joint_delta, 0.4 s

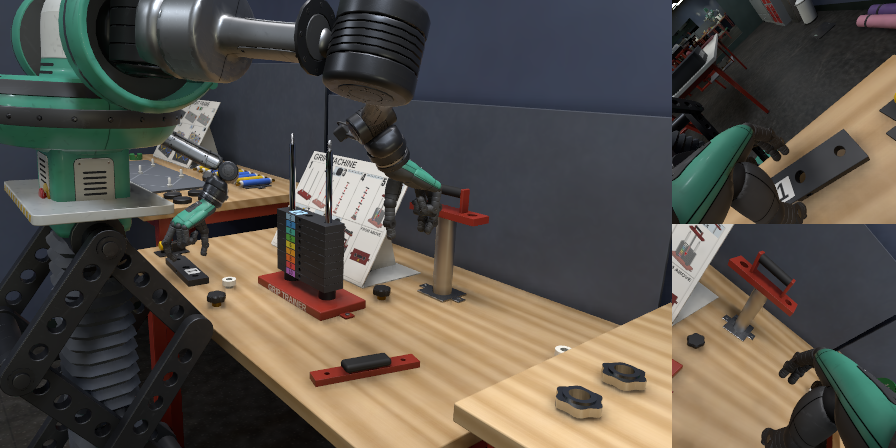R joints 86 68 -104 122 41 -59 71, 460 -224 220, 0 -2 -100, 100 -1 0, 65, tips 15 7 124, 24 87 126, 6 86 125, -10 40 66, -21 39 59. L joints 43 63 -76 95 82 -95 -152, 271 348 53, 0 1 -100, 100 -8 0, 61, tips 15 -8 125, 23 -85 125, 7 -84 126, -10 -40 66, -21 -39 60. Torso joints 346. Base. Camera -227 -940 483, 57 78 -25, 81 -59 2

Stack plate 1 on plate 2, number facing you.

R500500500500500500500499t500499500i500500500m500500500r500500500l500500499 L477469489445478535476486t500494500i500508500m500508500r500500499l500500500 B500500500
